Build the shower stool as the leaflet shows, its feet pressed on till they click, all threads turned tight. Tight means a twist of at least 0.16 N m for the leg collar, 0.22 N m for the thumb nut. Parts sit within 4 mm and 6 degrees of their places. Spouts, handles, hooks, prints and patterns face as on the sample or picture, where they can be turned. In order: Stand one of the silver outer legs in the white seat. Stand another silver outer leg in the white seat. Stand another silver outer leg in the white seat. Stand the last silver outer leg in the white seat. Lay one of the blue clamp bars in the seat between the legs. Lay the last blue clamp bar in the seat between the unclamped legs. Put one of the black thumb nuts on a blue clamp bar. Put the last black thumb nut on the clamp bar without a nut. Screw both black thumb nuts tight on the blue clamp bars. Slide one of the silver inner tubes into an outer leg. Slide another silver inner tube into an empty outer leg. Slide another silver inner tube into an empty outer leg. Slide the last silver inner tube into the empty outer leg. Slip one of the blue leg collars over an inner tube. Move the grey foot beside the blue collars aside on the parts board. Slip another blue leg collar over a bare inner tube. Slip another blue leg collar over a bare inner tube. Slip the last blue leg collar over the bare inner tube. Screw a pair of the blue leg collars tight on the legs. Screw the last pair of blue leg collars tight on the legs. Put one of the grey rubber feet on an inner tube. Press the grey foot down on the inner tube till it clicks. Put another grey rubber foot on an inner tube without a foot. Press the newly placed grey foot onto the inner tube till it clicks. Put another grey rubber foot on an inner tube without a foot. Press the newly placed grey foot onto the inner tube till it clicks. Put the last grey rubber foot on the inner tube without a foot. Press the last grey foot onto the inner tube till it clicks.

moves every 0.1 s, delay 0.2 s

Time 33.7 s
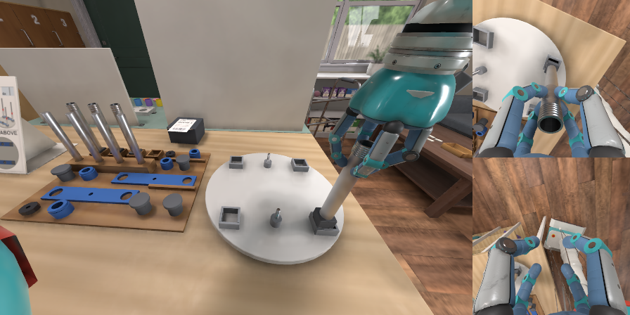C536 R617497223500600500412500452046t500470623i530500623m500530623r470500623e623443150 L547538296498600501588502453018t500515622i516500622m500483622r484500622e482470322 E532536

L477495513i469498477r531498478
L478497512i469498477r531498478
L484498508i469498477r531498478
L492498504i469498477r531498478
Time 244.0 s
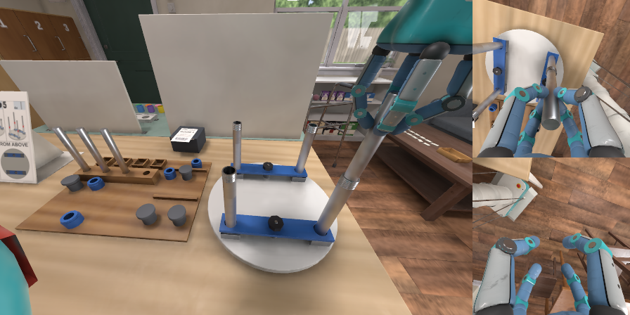C536 R616497223500600500585500448046t500470623i529500623m500530623r470500623e623445150 L548522297499600500581501442013t500513623i514500623m500487623r487500623e481469322 E532536

Lm502526482
Lm502526482
Lm502527482
L500499499t500484491i483500491m502524484r519500489
Lt500493496i492500496m501512494r509500496
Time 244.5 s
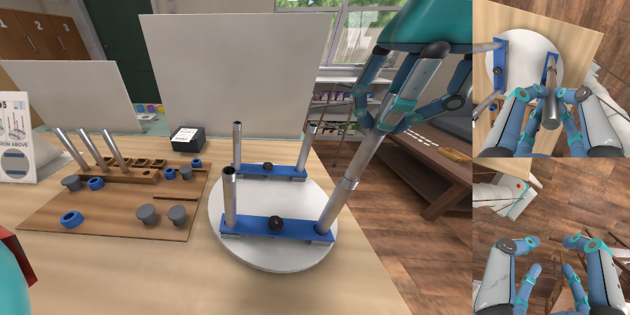C536 R616497223500600500585500448046t500470623i529500623m500530623r470500623e623445150 L548521296498600500581501442013t500513623i514500623m500487623r487500623e481468322 E532536

L500499500500501500500t500501500i501500500m500499500r499500500
L499499500500502500500t500502500i502500500m500498500r498500500
L499499499t500503500i503500500m500497500r497500500
L500492499t500503500i503500500m500497500r497500500
L500482499500498500500t500509500i509500500m500490500r491500500
L499469500t500510500i511500500m500489500r489500500
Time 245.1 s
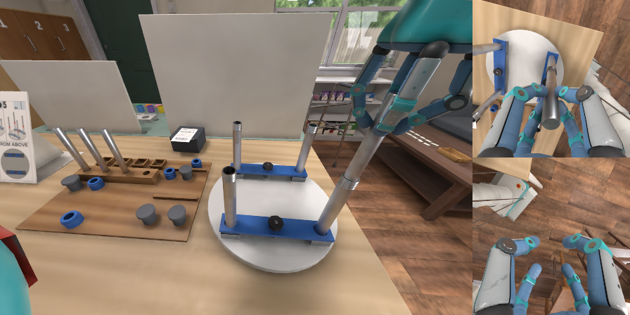C536 R616497223500600500585500448046t500470623i529500623m500530623r470500623e623445150 L548521297498600500580501440018t500516623i516500623m500484623r484500623e481468322 E532536

L497458500500498500500t500508500i509500500
L483464505500496500500
L465481512500493500500
L454497518500491500500t500501500
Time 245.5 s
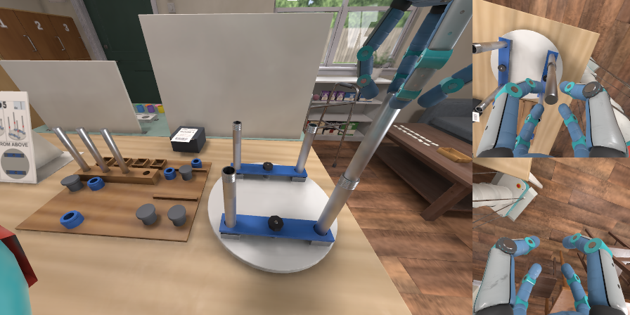C536 R616497223500600500585500448046t500470623i529500623m500530623r470500623e623445150 L548510297499600500582501442038t500526623i526500623m500475623r475500623e481462322 E532536

L452506519500489500500
L453511517500488500500
L453512517501489500500
L451512518501489500500
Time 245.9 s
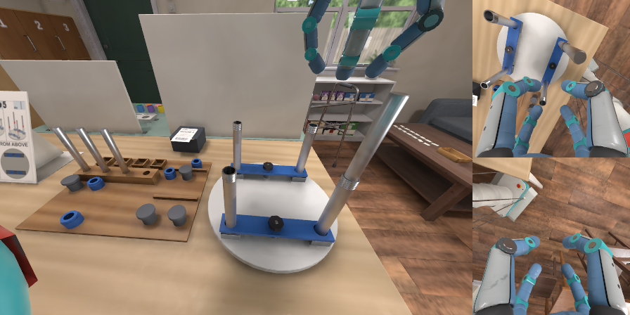C536 R616497223500600500585500448046t500470623i529500623m500530623r470500623e623445150 L531507303499600500588501453041t500528623i528500623m500473623r473500623e465461330 E532536

L451512518500489500500
L451513518500489500500
L451512518500490500500
L451512518500490500500
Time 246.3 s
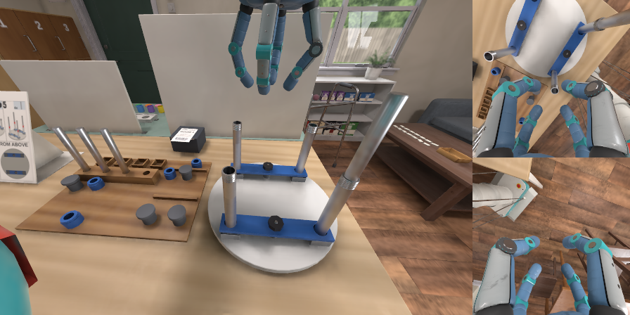C536 R616497223500600500585500448046t500470623i529500623m500530623r470500623e623445150 L510512311499600500595501469042t500528623i528500623m500473623r473500623e442464334 E532536

L451512518500489500500
L451512518500489500500
L451512518500489501500
L451512518500489501500
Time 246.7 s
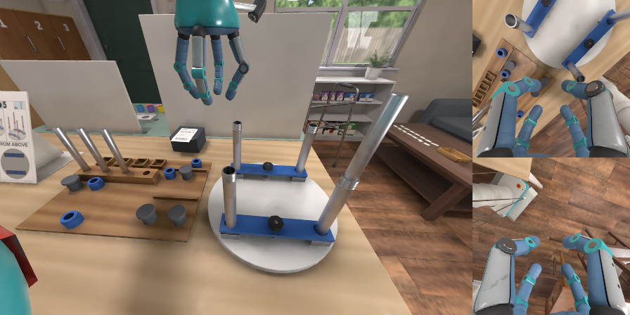C536 R616497223500600500585500448046t500470623i529500623m500530623r470500623e623445150 L489518319500600500599500484042t500528623i528500623m500473623r473500623e418465332 E532536

L451512518500489500500
L451512518500490500500
L451512518500490500500
L451512518500489500500
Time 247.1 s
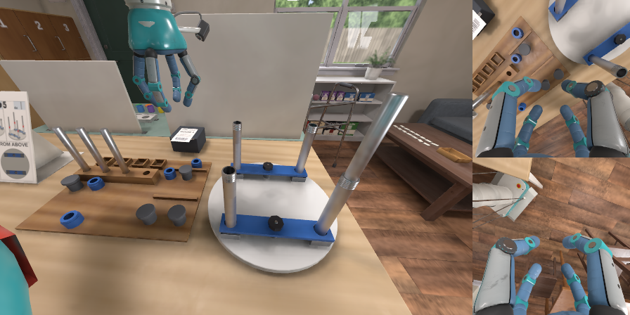C536 R616497223500600500585500448046t500470623i529500623m500530623r470500623e623445150 L468524326500600500600500501042t500528623i528500623m500473623r473500623e396462322 E532536

L452512518500489500500
L451512518500489500500
L451512518500490500500
L451511518500490500500
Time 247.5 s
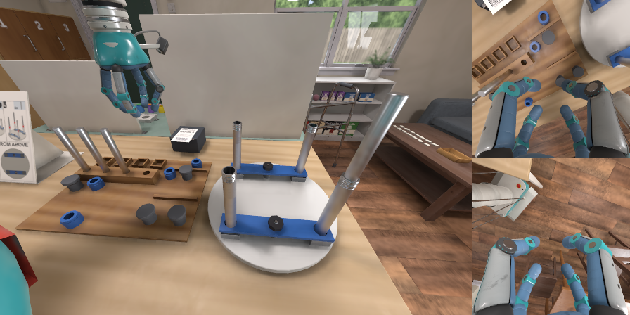C536 R616497223500600500585500448046t500470623i529500623m500530623r470500623e623445150 L447530334500600500599500517042t500528623i528500623m500473623r473500623e382456309 E532536

L452511517500489500500
L453511517501489500500
L456511516500490500500
L464509513500492500500
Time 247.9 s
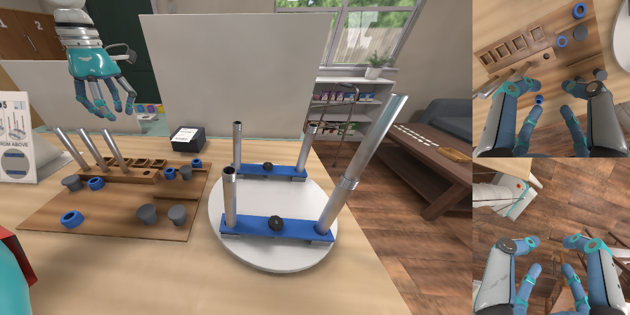C536 R616497223500600500585500448046t500470623i529500623m500530623r470500623e623445150 L426535342500600500594500533042t500528623i528500623m500473623r473500623e376450300 E532536

L474506510500495500500
L485503505500497501500
hold
L499499500
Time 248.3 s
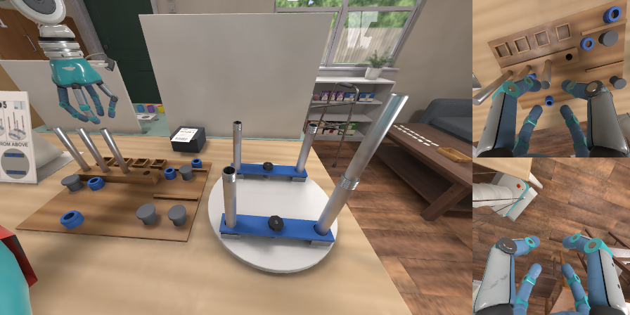C536 R616497223500600500585500448046t500470623i529500623m500530623r470500623e623445150 L410539348501600500590500544042t500528623i528500623m500473623r473500623e375448297 E532536

hold
hold
L501504500
L501511500
L500519500
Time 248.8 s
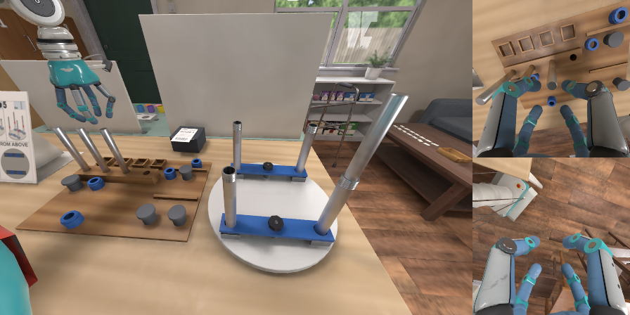C536 R616497223500600500585500448046t500470623i529500623m500530623r470500623e623445150 L409540349500600500589500545042t500528623i528500623m500473623r473500623e375448297 E532536

L500524500
L501525500
L500524499
L500520500
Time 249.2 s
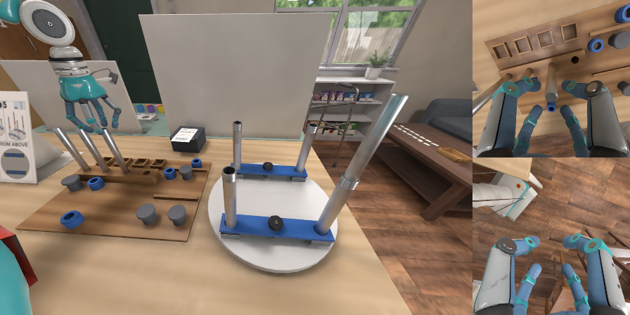C536 R616497223500600500585500448046t500470623i529500623m500530623r470500623e623445150 L409549349500600500589500545042t500528623i528500623m500473623r473500623e375452300 E532536

L500516500
L500510499
hold
hold
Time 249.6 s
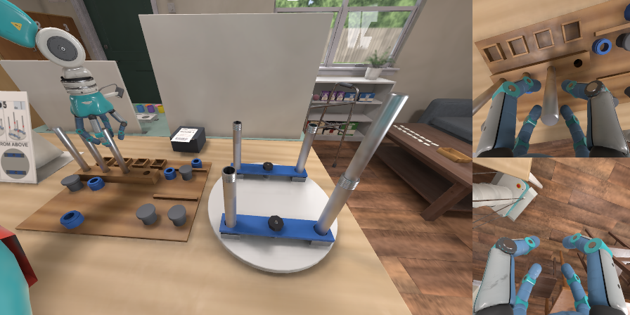C536 R616497223500600500585500448046t500470623i529500623m500530623r470500623e623445150 L409557349500600500589501545042t500528623i528500623m500473623r473500623e376458303 E532536

Lt500498500i498500500m500502500r502500500
Lt500495500i495500500m500505500r506500500
Li495500500m500505500
Lt500495500i495500500m500505500r506500500
Lt500495500i495500500m500506500r506500500
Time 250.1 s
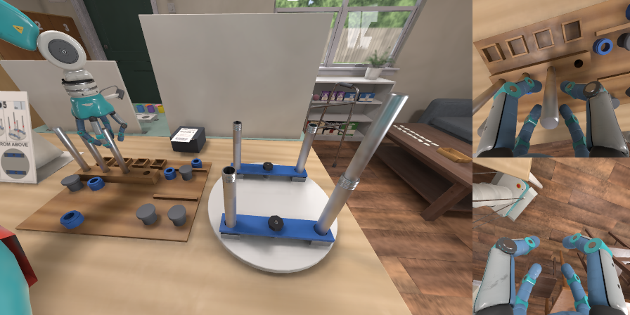C536 R616497223500600500585500448046t500470623i529500623m500530623r470500623e623445150 L409558349500600500589500545036t500525623i525500623m500475623r475500623e376458303 E532536

Lt500495500i495500500m500506500r506500500
Lt500495500i495500500m500506500r506500500
Lt500495500i495500500m500506500r506500500
Lt500495500i495500500m500506500r506500500
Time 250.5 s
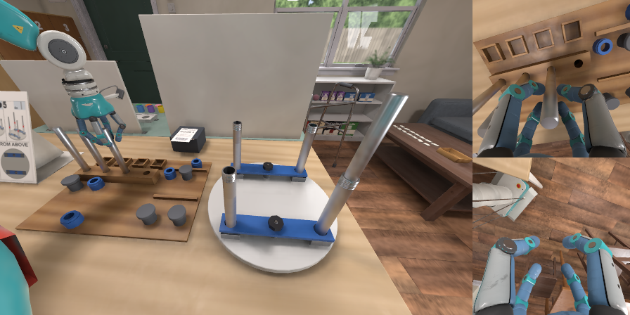C536 R616497223500600500585500448046t500470623i529500623m500530623r470500623e623445150 L409558349500600500589500545024t500519623i520500623m500481624r482500624e376458303 E532536

Lt500495500i494500500m500506500r506500500
Lt500499500i497500499m500503499r503500499
Lt500491495i486500493m500515492r514500492
Lt500484490i477500485m500524484r524500484
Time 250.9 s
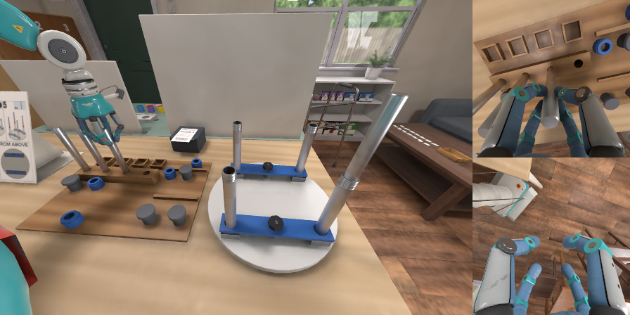C536 R616497223500600500585500448046t500470623i529500623m500530623r470500623e623445150 L409558349500600500589500545016t500515624i516500624m500485625r486500625e376458303 E532536

Lt500480487i472500480m500529479r529500479
Lm500528480r528500480
L499491500
L500481500i473500482
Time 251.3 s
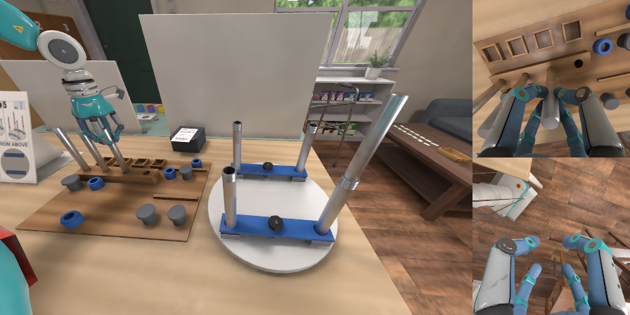C536 R616497223500600500585500448046t500470623i529500623m500530623r470500623e623445150 L409558349500600500589500545013t500513623i514500623m500487623r488500623e376458303 E532536

L506468500
L513459499
L527463497
L543473496
